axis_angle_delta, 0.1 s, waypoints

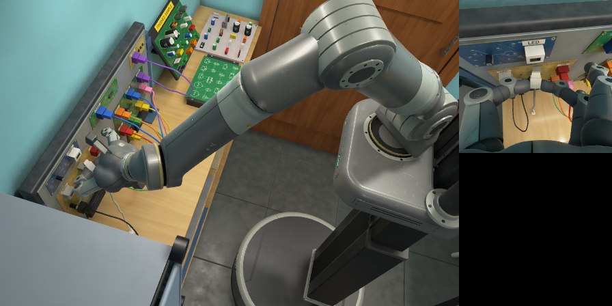R 718 274 1137, 73 -12 -67, -16 -99 0, 13, tips 0 -20 157, 30 95 176, 0 17 160, -30 95 176. Base. Camera 342 651 1946, 8 -56 -83, -95 -31 11

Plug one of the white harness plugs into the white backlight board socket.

position: 1.8 0.2 0.0; rotation: 0.15 0.06 -0.99 0.5; gripper: 0.0; thumb: 0.0 0.5 -0.2; index: 0.0 0.1 0.0; middle: 0.0 -0.7 -0.3; ring: 0.0 0.1 0.0
base: 0.0 0.0 0.0
